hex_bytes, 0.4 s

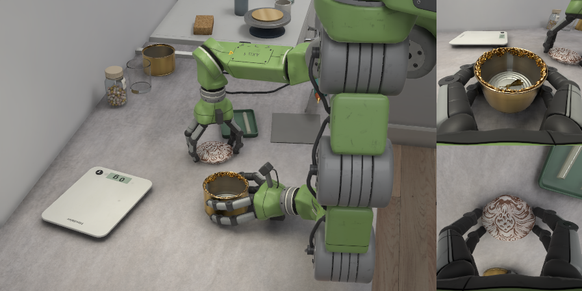R -28 936 1434, 0 100 0, 95 0 32, 86, tips 19 -54 147, 18 49 147, -18 51 146, -18 -53 146. L -1 920 1215, -85 26 46, 48 1 88, 93, tips 18 57 147, 18 -52 146, -18 -53 147, -18 57 147. Camera 1711, -1 54 84, 100 2 0

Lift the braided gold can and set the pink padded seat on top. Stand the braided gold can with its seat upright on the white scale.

8088077CC8008008007018028127F88007F48058007EF80280081180086A8007EE80080080062D8007D98068008108038008168018007D9801
